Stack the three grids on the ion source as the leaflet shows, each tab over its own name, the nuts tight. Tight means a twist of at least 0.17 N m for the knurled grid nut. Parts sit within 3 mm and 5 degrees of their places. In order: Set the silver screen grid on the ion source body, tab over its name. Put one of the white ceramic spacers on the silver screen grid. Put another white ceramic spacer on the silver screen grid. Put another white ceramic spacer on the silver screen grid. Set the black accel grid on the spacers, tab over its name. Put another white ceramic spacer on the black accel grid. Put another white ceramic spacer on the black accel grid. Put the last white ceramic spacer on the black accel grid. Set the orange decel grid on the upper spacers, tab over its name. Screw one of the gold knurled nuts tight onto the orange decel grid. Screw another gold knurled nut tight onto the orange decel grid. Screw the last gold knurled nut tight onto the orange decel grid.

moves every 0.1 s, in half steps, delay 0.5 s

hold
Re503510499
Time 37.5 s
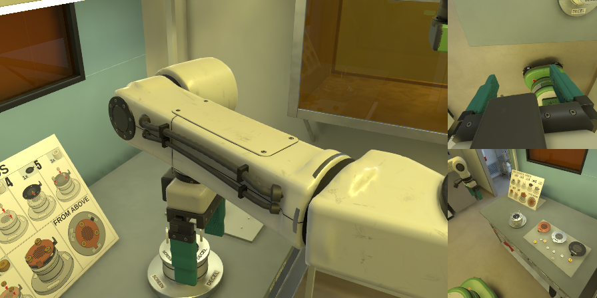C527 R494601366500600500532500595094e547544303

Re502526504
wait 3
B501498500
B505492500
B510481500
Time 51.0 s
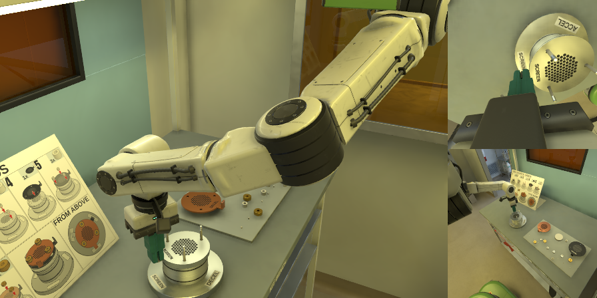C527 R466652424500600500582500557004e526562377

hold
hold
hold
R502488501
R502466501
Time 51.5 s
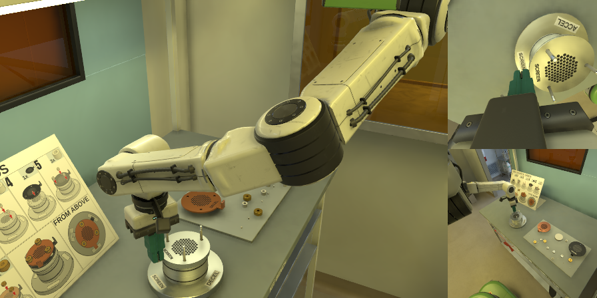C527 R466652424500600500582500557008e526562377

R506444509500502500512
R519430526500506500500e497458486
R535442550500512500500e492466495
R549472573500518500500e486486508
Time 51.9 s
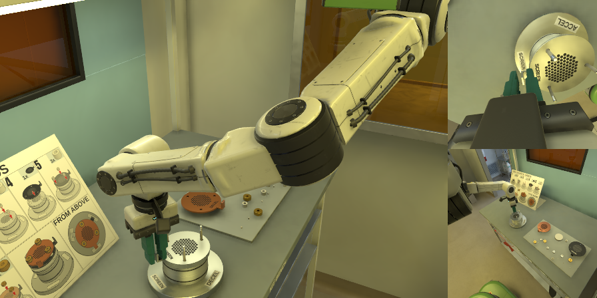C527 R466652424501600500582499557017e526561377

R558494588500520500500e479500518
R563502592500520500500e474506526
R563506592500522500500
R561510590501522498500
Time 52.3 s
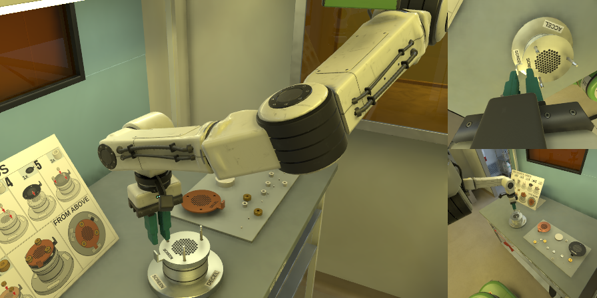C527 R470639429500600500585500553017e526554375

R561514590501522498500
R562518589500522500500
R561522588500520500500e462522561
R561528588500520500500
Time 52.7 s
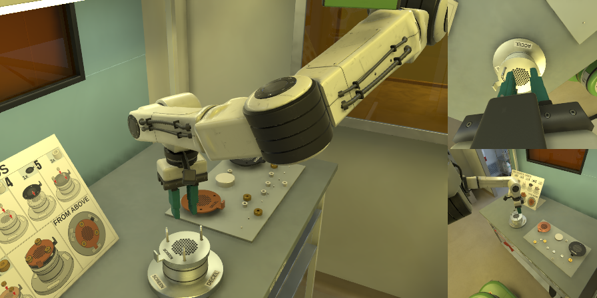C527 R482639449500600500592500539029e520555380

R559530587500520500500
R559532587501520498500
R557532586500520500500
R557536583500520500500
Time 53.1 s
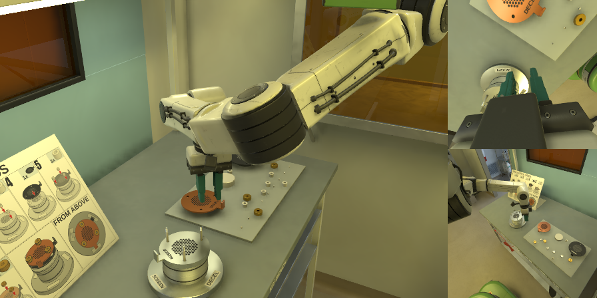C527 R495643468500600500597500524029e513561391

R547540568500516500500
R530544542500512500500
R515536521e500516526
R505518508
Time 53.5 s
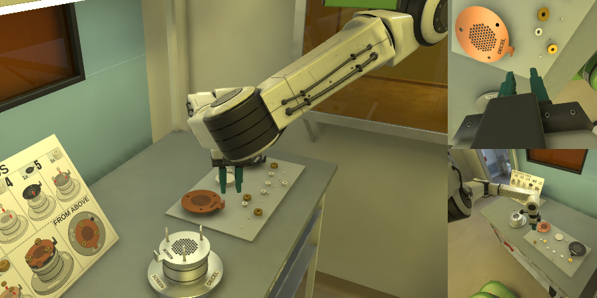C527 R508650487500600500600500509029e507569408

hold
hold
R500498500
hold
